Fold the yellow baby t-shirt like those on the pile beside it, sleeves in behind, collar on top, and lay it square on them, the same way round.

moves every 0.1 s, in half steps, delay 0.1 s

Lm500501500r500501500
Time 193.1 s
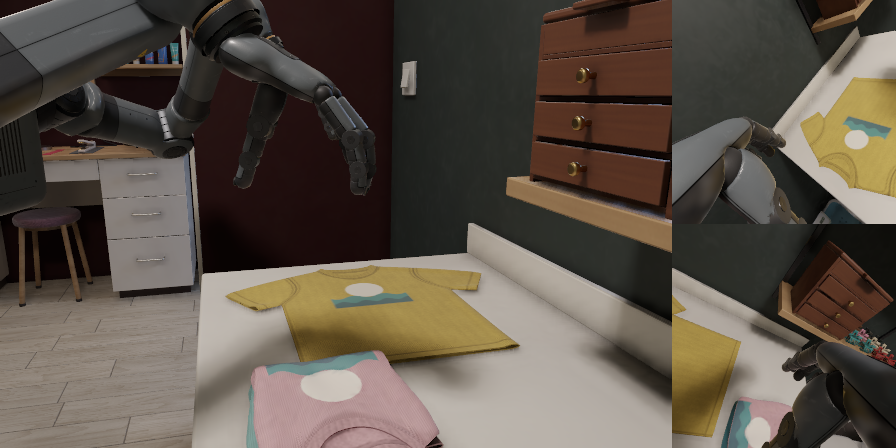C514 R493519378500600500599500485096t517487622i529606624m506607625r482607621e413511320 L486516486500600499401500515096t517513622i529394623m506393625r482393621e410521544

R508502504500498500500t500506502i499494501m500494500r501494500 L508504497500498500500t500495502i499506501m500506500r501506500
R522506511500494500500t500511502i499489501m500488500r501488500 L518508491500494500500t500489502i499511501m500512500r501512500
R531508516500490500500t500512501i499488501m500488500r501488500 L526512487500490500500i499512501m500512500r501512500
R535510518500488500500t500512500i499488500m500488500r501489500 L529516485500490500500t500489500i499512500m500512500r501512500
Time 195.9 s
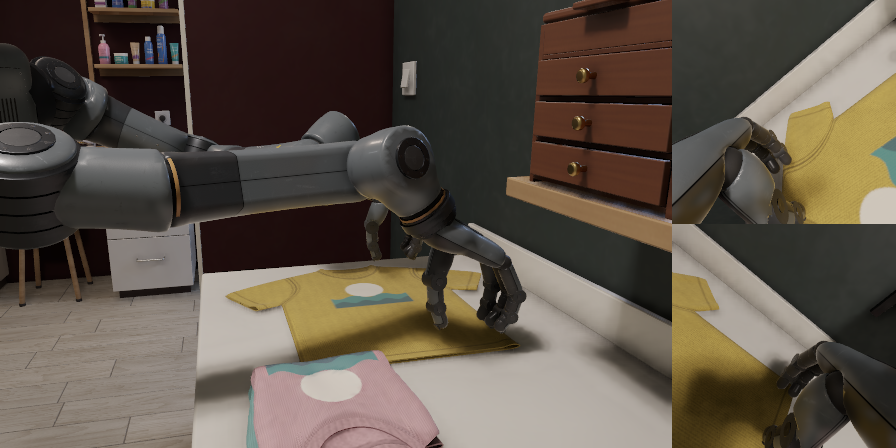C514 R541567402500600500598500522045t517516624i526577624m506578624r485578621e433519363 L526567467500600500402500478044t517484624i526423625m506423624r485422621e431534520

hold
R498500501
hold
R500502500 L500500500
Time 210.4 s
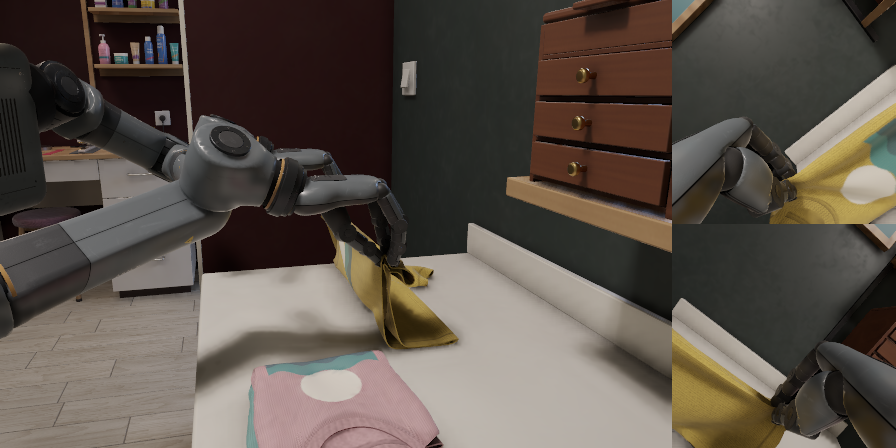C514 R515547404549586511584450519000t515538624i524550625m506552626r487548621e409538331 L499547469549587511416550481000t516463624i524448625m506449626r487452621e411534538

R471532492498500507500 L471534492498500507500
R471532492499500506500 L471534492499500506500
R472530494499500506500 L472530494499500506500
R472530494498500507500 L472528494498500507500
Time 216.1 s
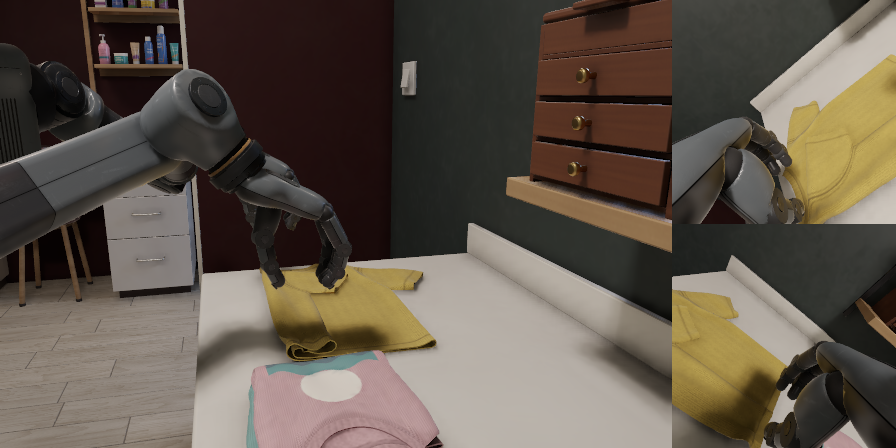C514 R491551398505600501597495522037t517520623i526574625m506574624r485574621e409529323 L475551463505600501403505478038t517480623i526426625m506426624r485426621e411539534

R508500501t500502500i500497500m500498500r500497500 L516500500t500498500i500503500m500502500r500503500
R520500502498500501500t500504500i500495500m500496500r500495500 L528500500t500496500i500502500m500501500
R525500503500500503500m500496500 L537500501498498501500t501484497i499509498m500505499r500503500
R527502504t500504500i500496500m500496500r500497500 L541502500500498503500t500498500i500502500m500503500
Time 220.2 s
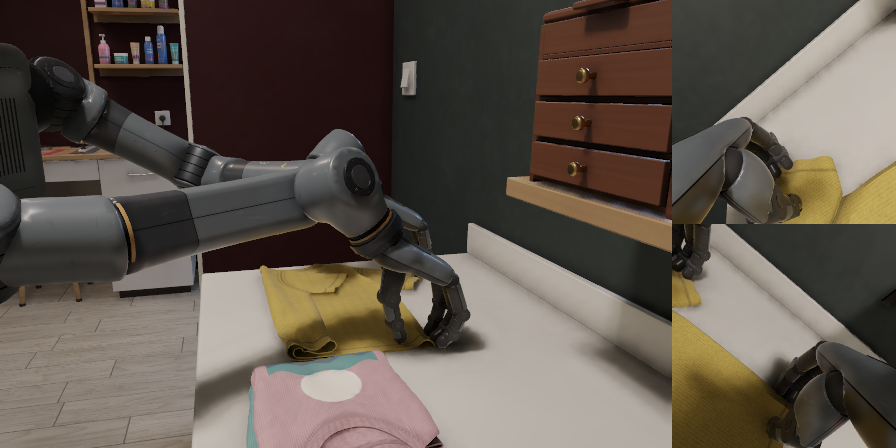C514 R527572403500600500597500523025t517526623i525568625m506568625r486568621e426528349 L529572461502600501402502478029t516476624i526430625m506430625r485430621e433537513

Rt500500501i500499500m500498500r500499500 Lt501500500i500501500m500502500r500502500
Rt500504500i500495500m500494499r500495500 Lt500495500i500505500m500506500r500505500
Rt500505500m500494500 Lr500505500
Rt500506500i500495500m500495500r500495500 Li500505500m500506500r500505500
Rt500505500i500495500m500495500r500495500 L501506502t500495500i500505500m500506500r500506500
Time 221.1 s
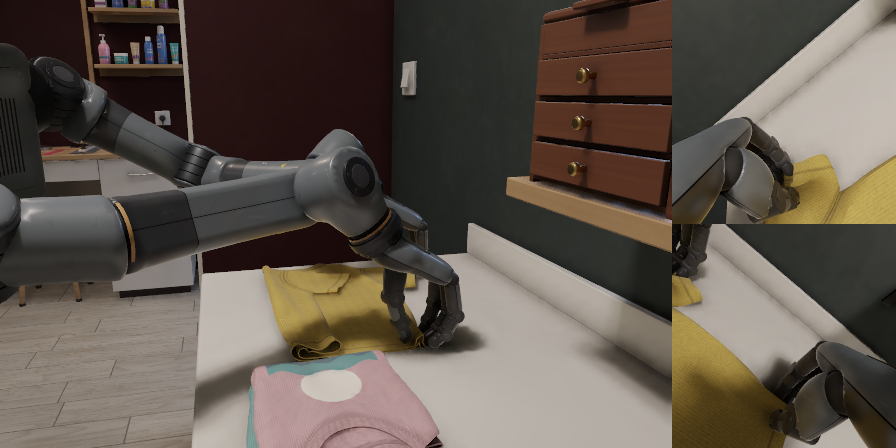C514 R527572404500600500597500523007t516534624i524557625m506556625r486558621e426528349 L529572461502600501402502478011t516468624i525440625m506442625r486442621e433537513

Rt500506500i499494500m500494500r500495500 Lt500494500i499505500m500506500r501506500
Rt500507500i499494500m500494500r500495500 Lt500494500i499505500m500506500r501506500
Rt501508499i499493498m500495499r500495500 Lt500494500i499506500m500506500r501506499
Rt502515495i499491497m500494497r500495500 Lt500493499i499506499m500505499
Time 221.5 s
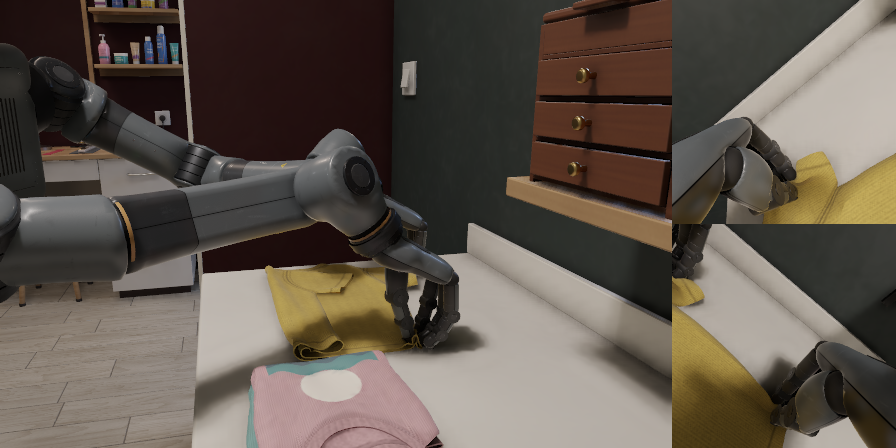C514 R527572404500600500597500523000t516537625i524553626m506552626r487551621e426528349 L529572461502600501402502478000t517463624i524446625m506449626r487449622e433537513

Rt504532486i499482492m500489494 Lt500491499i499507499m500503499
Rt507545475i498475487m500484491 Lt502484495i499509497m500506497r500501500
Rt508547474i498474486 Lt504468486i499518492m500511494
Lt507455475i498526487m500515492
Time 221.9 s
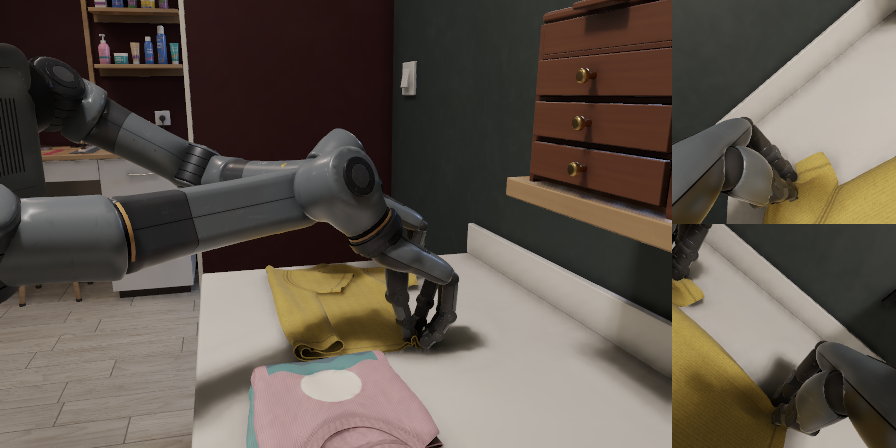C514 R527572404500600500597500523000t515538625i524549624m506551626r487547621e426528349 L529572461502600501402502478000t516463625i524448625m506450626r487452621e433537513

R500506500 L498508501t508454473i498526486m500515491
R497506500 L496506501
R496506498 L494506499
R495506497e497498490 L494506499t508455474
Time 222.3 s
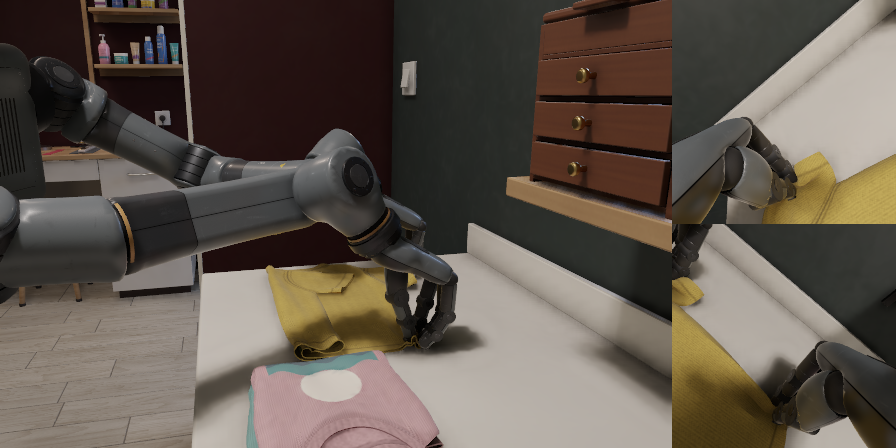C514 R526572404500600500597500523000t515539624i524550625m506552626r487547621e426529349 L529572461502600501402502478000t515461624i524449625m506450626r487453621e433538513

R495506497 L494506499
R495506497 L494506499
R495506497 L494506502
R495506497 L494506502
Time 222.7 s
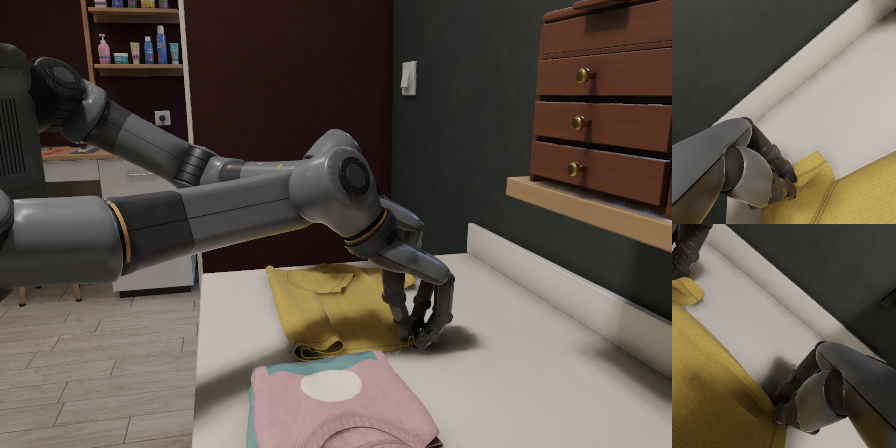C514 R525572403500600500597499523000t515539624i524550625m506552626r487547621e426528347 L528572460502600501402502478000t515461624i524449625m506449626r487453621e432538514

R495506497 L494506499
R496506498 L494506499
hold
L498506501
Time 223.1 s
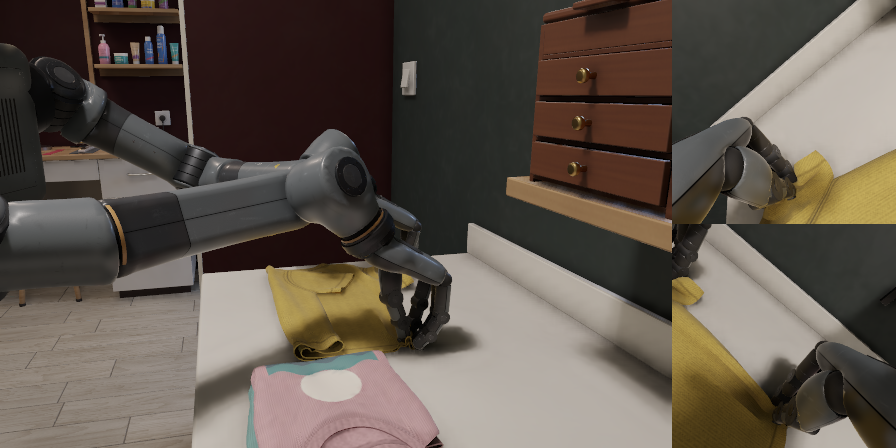C514 R525572403501600500597499523000t515539624i524550625m506552626r487547621e425529347 L527572460502600501402502478000t515461624i524449625m506449626r487453621e432538514

L498506501
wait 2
R499502498 L498500501
R499498498500500500500 L497494500
R499494498 L497486500
R499492498500502497500 L494480499
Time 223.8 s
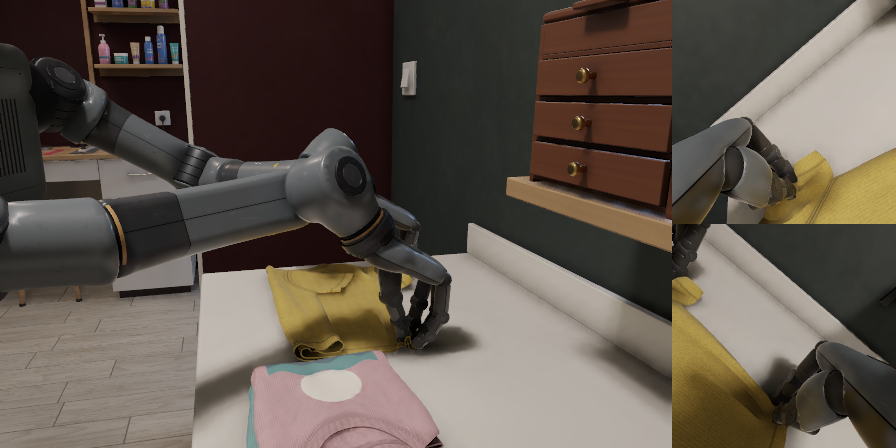C514 R525572403500600500597500523000t515539624i524550625m506552626r487547621e425529347 L526572460502600501402502478000t515461624i524450625m506449626r487453621e432538514

R499488498 L492478499
R497488500 L490478497
R497488500 L488474497
R497490500500500497500 L485472497499500498500
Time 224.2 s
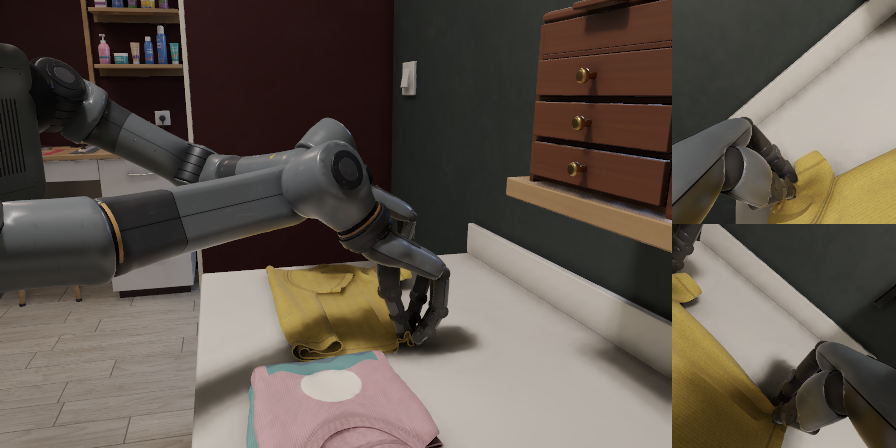C514 R524569403502600500598498522000t515539624i524550625m506552626r487547621e425528345 L524566460502600501402502478000t515461624i524450625m506449626r487453621e432537515

R496490498 L481472495500500497500
R495490497502500496500 L478472495
R495490497502500496500 L476474496500500497500
R493492498500500497500 L475476494502500496500
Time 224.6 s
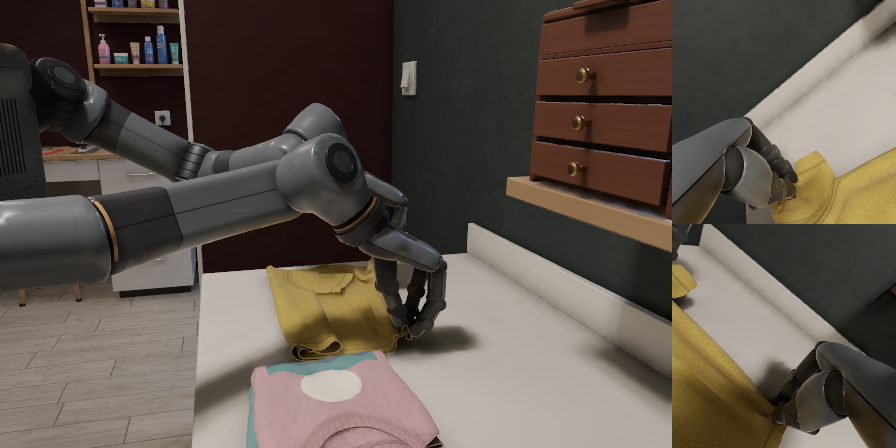C514 R523567403504600501598496522000t515539624i524550625m506552626r487547621e424529344 L520561459503600501403504478000t515461624i524450625m506449626r487453621e431537517

R493494498500500497500 L473480496502500496500
R492494499502500496500 L473482496502500496500
R493494498502500496500 L475486494500500497500
R493496498499500496500 L478488495500500497500e495496509
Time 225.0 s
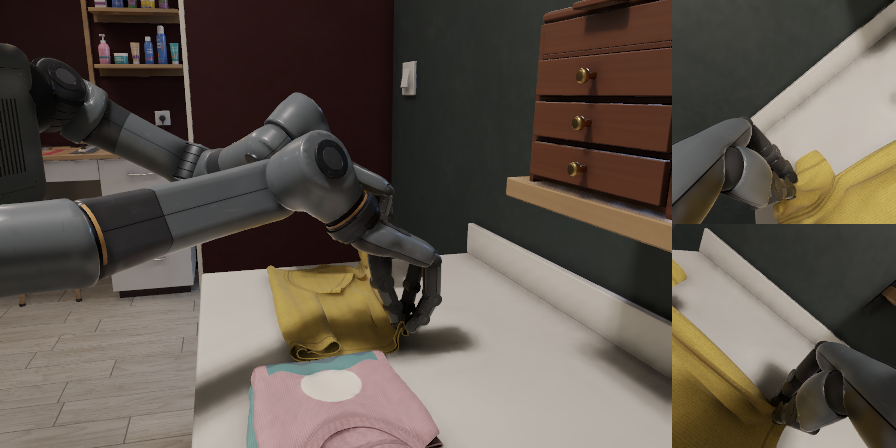C514 R522566402507600502597493522000t515539624i524550625m506552626r487547621e422530341 L514556458507600502403508478000t515461624i524450625m506449626r487453621e429537519

R493498498500500497500 L479490496
R493498498500500497500 L482492497500500497500
R495498497 L483494495
R496498498500500497500 L486494496502500499500
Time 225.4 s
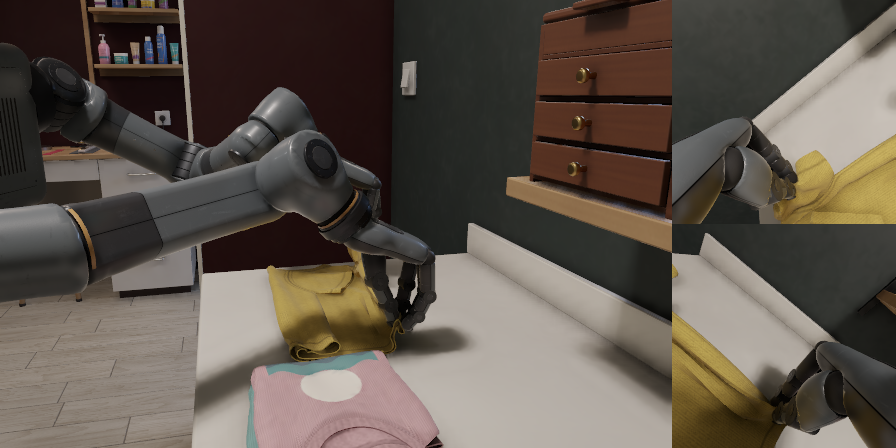C514 R521565402510600502597490522000t515539624i524550625m506552626r487547621e421530339 L510554457510600502403510478000t515461624i524450625m506449626r487453621e428537521

L492496499
L497500500
hold
hold
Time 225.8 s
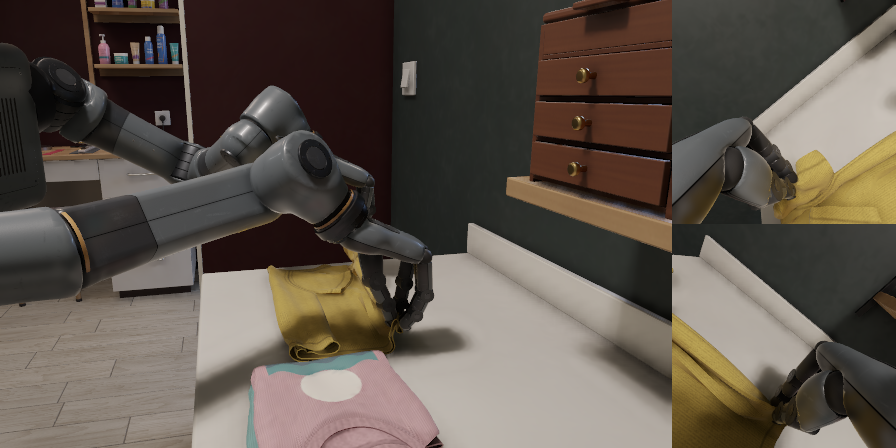C514 R520565402511599502597489522000t515539624i524550625m506552626r487547621e420531339 L508553457510599502403510478000t515461624i524450625m506449626r487453621e428537521

hold
hold
R497500500 L493500498500500497500
R494500499500500497500 L486502496
R493500498502500496500 L481504495501500494500
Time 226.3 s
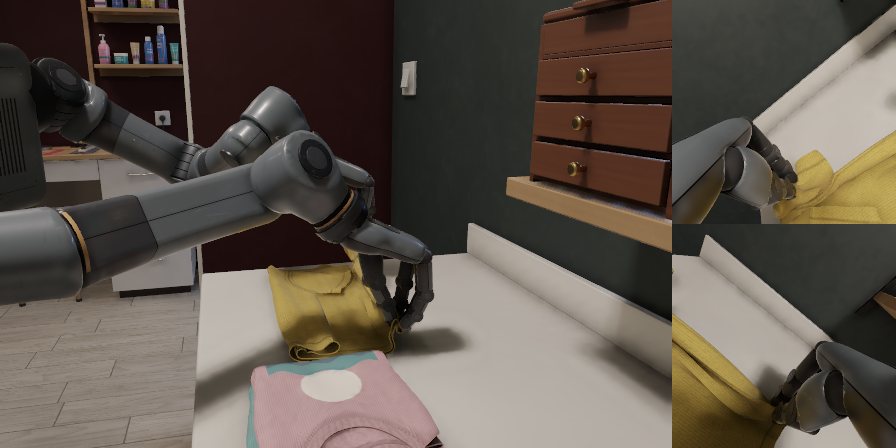C514 R520565402510599502597489522000t515539624i524550625m506552626r487547621e420531339 L508553456511599502403511478000t515461624i524450625m506449626r487453621e427538521

R493500498502500496500 L479504496501500494500
R492500499502500493500 L476506496501500494500
R492500499501500492500 L475510494502500493500
R490504497502500493500 L471512492504500492500
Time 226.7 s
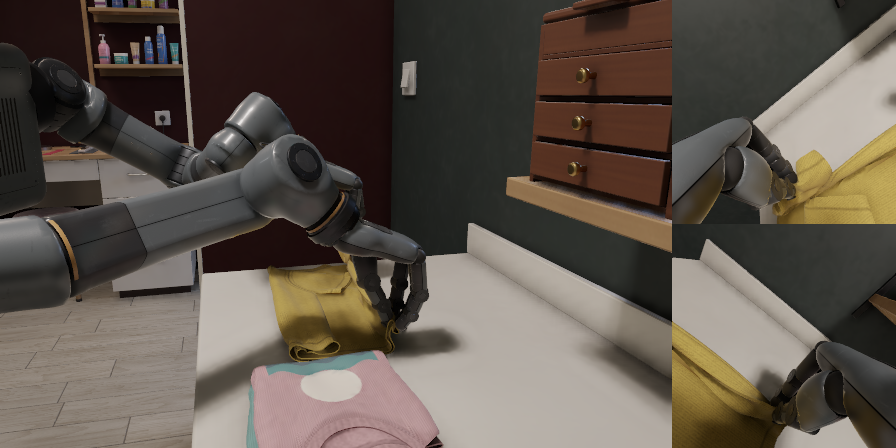C514 R519565401515599503596485522000t515539624i524550625m506552626r487547621e418532337 L504554456515599503404515478000t515461624i524450625m506449626r487453621e425539523

R490504497502500493500 L468514492502500493500
R490504497503500490500 L468518492502500493500
R490506497503500490500 L469522494503500490500
R490508497501500492500 L472524494503500490500e483506511
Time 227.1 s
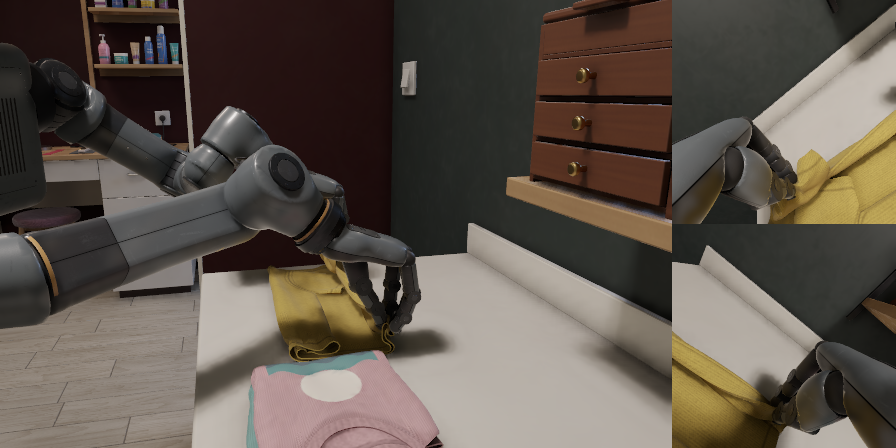C514 R517565401521598505595479522000t515539624i524549625m506552626r487547621e414535335 L497558454520598505405521479000t515461624i524450625m506449626r487453621e421542524

R490506497501500492500 L474524493502500493500
R490508497503500490500 L478522495502500493500
R492506499504500492500 L481522495501500492500
R493506498502500493500 L483520495502500493500
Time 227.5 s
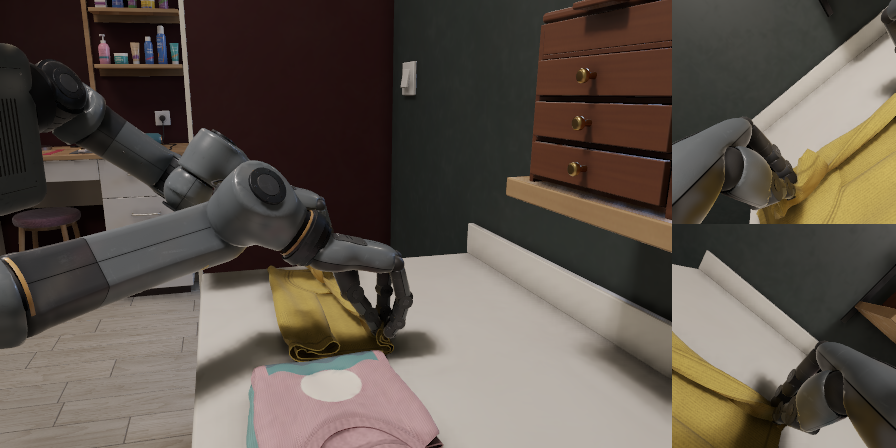C514 R515567400528596506593472521000t515539624i524549625m506552626r487547621e410539333 L492563453527596506406528479000t515461624i524450625m506449626r487453621e417544526

R494506499501500494500 L485518497502500493500i498525487
R494506499501500494500 L489516499501500494500
R494504499501500494500 L492514499502500496500
hold
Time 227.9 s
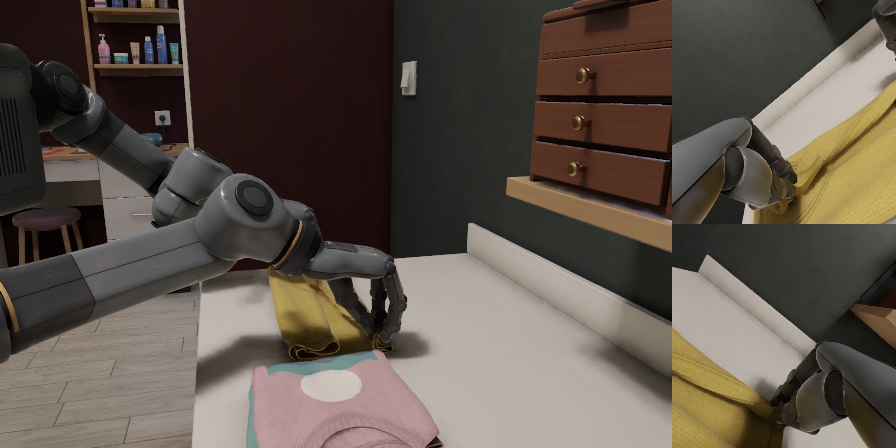C514 R514568400532594507592467521000t515539624i524549625m506552626r487547621e408541332 L489567452532594507408533479000t515461624i524451625m506449626r487453621e414545527

hold
L500500500
hold
L500500500499500498500
hold
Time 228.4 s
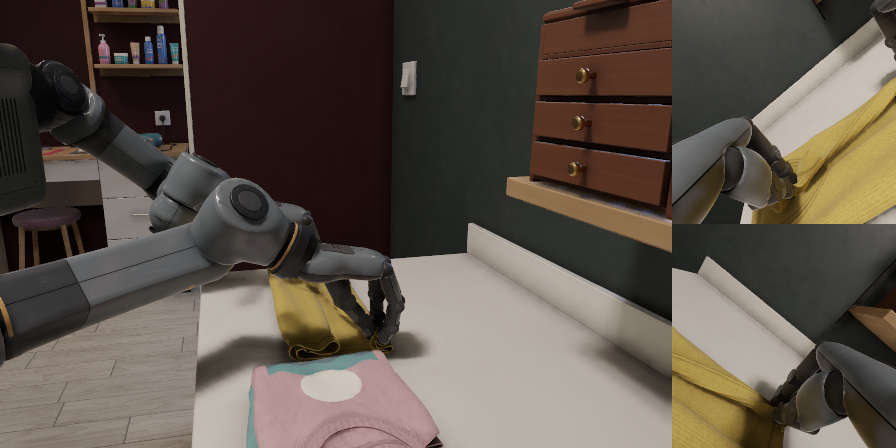C514 R514569400533594507592466521000t515539624i524549625m506552626r487547621e407542332 L488568452533594508408534479000t514460624i524451625m506449626r487453621e414546527

hold
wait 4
L503496500
R502498499 L507492502501500502500
R503498500501500502500 L510490503500500503500
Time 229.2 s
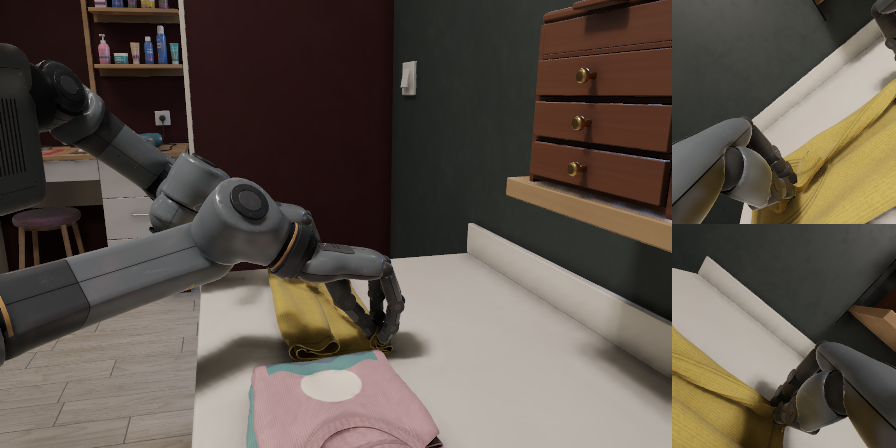C514 R514568400533594507592466521000t515539624i524549625m506552626r487547621e407542332 L489567452533594507408534479000t514460624i524451625m506449626r487453621e414545527

R503498500500500503500 L512488503
R503498500 L515486503500500503500
R503498500500500503500 L517486505500500503500
R503496500499500506500 L519486505498500504500
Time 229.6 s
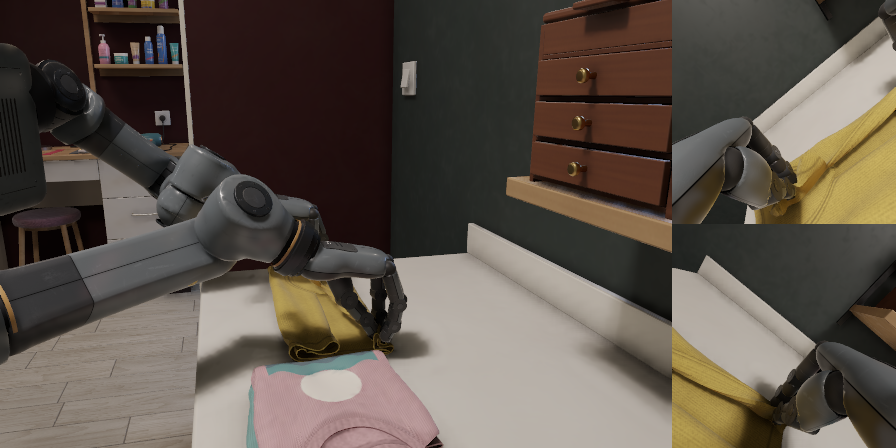C514 R514568400532595507592467521000t515539624i524549625m506552626r487547621e408541332 L492565453531595507408532479000t514460624i524451625m506449626r487453621e416544526

R506496501498500507500e516482500 L525484506498500507500
R507498502498500507500 L528482506498500507500
R510498503499500508500 L531482506498500507500e520484497
R507498502498500507500 L525488506498500507500
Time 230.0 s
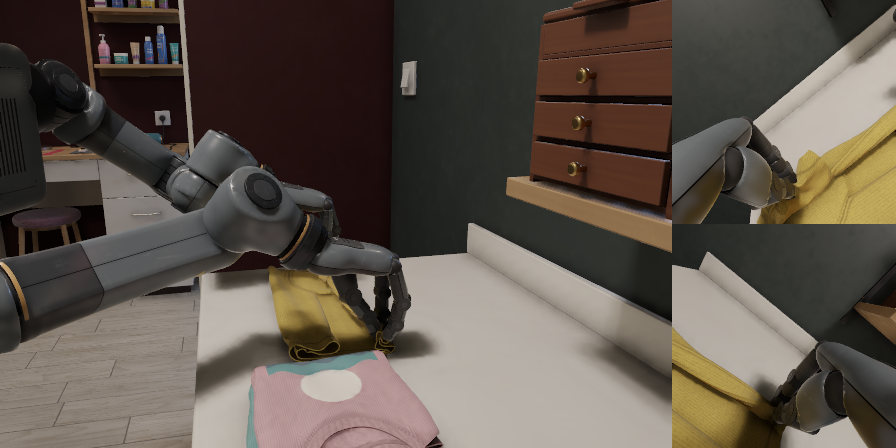C514 R515568400528596506593472522000t515539624i524549625m506552626r487547621e410538333 L496562454527596506406528479000t515460624i524451625m506449626r487453621e418543525

R504498502498500504500 L514496504
R500500500 L497508500502500499500
R499502498 L485518497502500496500
R499504498 L481522495501500494500
